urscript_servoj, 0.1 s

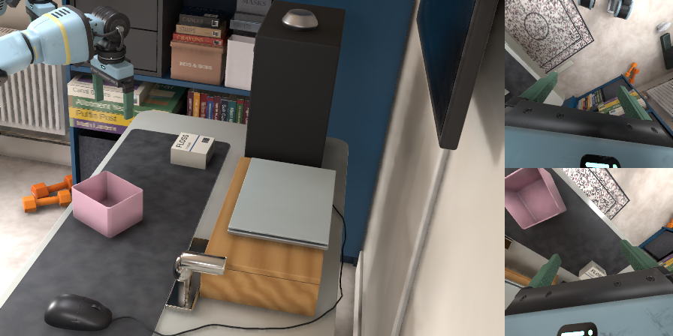R joints 43 133 8 92 135 -94 -3, 443 -475 982, 3 2 -100, -17 99 2, 110. L joints 164 3 -76 81 122 -109 87, 430 -41 997, 0 0 -100, 0 100 0, 110. Torso joints 172. Camera -185 -1831 1688, 54 68 -50, 81 -58 9
servoj([0.7431, 2.3211, 0.1376, 1.6006, 2.3488, -1.6485, -0.0542]) # right
rq_move(0) # right
servoj([2.8602, 0.0604, -1.3307, 1.4062, 2.1232, -1.8938, 1.5099]) # left
rq_move(0) # left
set_torso([0.172])

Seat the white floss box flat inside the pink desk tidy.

servoj([0.5641, 2.3018, 0.2633, 1.4954, 2.3205, -1.6043, -0.1744]) # right
servoj([2.8603, 0.0601, -1.3305, 1.4047, 2.1235, -1.8943, 1.5092]) # left
